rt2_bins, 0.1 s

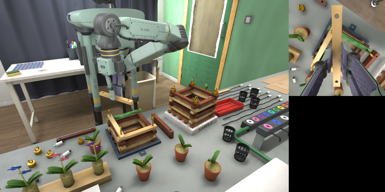R 556 -142 195, 0 0 -100, -49 87 0, 15. Base. Camera 1097 -297 471, -79 41 -46, 47 88 -1

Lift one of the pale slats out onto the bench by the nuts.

0 120 110 127 129 128 155 235 128 128 128
